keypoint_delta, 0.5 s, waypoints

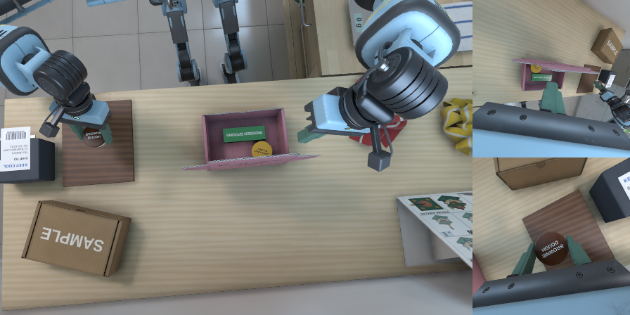R -343 750 145, -7 91 -40, -99 0 17, 58. L 141 556 110, -41 90 -15, -91 -41 -2, 0. Base. Camera 860, 2 99 12, 100 -2 0

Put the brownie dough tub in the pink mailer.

R609495482507500507514500490 L455505466497498501505502501 B500500500
